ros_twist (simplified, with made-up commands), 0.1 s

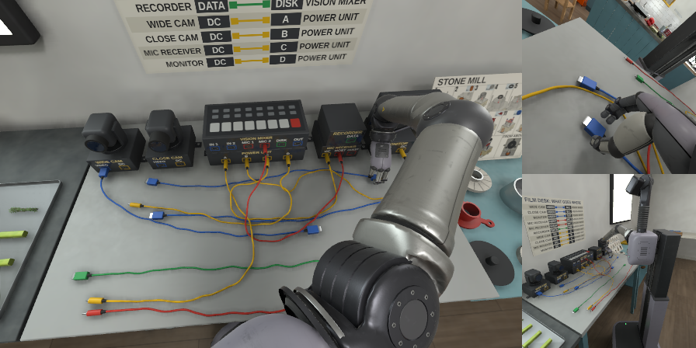R 241 -565 27, -8 -14 -99, -70 72 -5, 29, tips 12 19 104, 20 60 105, 5 60 106, -8 34 55. Base. Head -34 56. Camera 109 -43 626, 46 -31 -83, -56 -83 0

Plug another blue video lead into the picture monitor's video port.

twist: {linear: {x: 0.000, y: 0.003, z: -0.021}, angular: {x: 0.03, y: 0.01, z: -0.03}}
gripper: {position: 0.029}
thumb: {thumb_x: 0.000, thumb_y: 0.000, thumb_z: 0.000}
index: {index_x: 0.000, index_y: 0.000, index_z: 0.000}
middle: {middle_x: 0.000, middle_y: 0.000, middle_z: 0.000}
ring: {ring_x: 0.000, ring_y: 0.000, ring_z: 0.000}
cmd_vel: {linear: {x: 0.000, y: 0.000}, angular: {z: 0.00}}
head: {pan: 0.00, tilt: 0.00}
